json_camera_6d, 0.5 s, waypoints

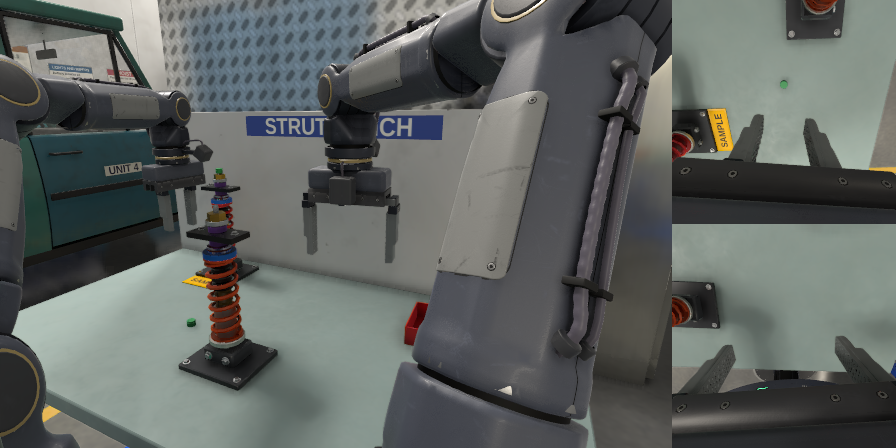R 21 38 593, 1 96 27, 95 8 -32, 110. L -321 -4 821, 1 96 27, -55 23 -80, 44. Base. Camera 455, -1 -96 -27
{"right": {"position": [0.021, 0.038, 0.593], "rotation": [0.326, -0.256, 0.910, 0.945, 0.080, -0.317], "gripper": 0.110}, "left": {"position": [-0.321, -0.004, 0.821], "rotation": [0.834, 0.140, -0.533, -0.551, 0.235, -0.801], "gripper": 0.044}, "base": [0.000, 0.000, 0.000]}

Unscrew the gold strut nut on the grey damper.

{"right": {"position": [0.021, 0.038, 0.593], "rotation": [0.326, -0.256, 0.910, 0.945, 0.081, -0.316], "gripper": 0.110}, "left": {"position": [-0.267, -0.075, 0.737], "rotation": [0.679, 0.197, -0.708, -0.734, 0.191, -0.651], "gripper": 0.044}, "base": [0.000, 0.000, 0.000]}
